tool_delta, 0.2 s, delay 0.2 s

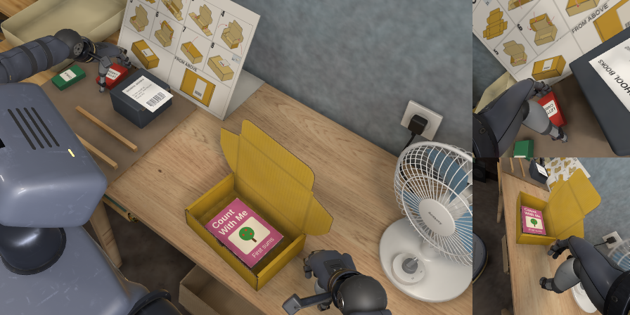R 161 972 413, 0 100 0, -17 0 98, 50, tips 15 14 124, 23 80 125, 7 79 125, -10 40 66, -21 39 59. L -339 1089 1100, 1 100 2, -53 2 -85, 96, tips 15 9 124, 21 -103 125, 4 -104 125, -13 -104 122, -28 -102 104. Base. Camera 1116, 0 80 60, 100 -1 0

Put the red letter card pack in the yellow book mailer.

R500500500500500500501t500500500i500500501m500500500r500500500l500500500 L500500500500500500477t500486500i500514500m500513500r500512500l501510505 B500500500
